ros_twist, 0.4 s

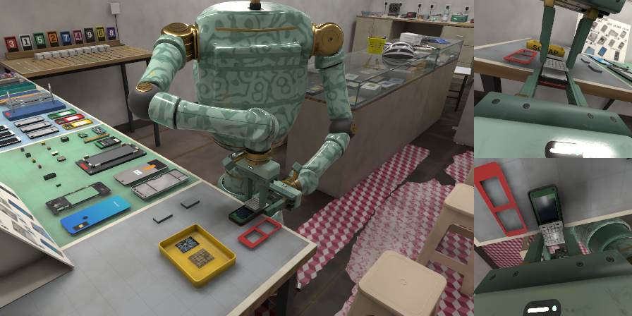R 469 -74 35, -1 0 -100, -81 -58 1, 38. L 459 -59 0, 58 -81 3, -81 -58 1, 50. Base. Camera 1198 -255 559, -87 16 -47, 17 99 1

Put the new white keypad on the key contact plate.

right_twist: {linear: {x: 0.000, y: 0.001, z: -0.014}, angular: {x: 0.00, y: 0.00, z: 0.00}}
right_gripper: {position: 0.037}
left_twist: {linear: {x: 0.000, y: 0.000, z: 0.000}, angular: {x: 0.00, y: 0.00, z: 0.00}}
left_gripper: {position: 0.040}
cmd_vel: {linear: {x: 0.000, y: 0.000}, angular: {z: 0.000}}
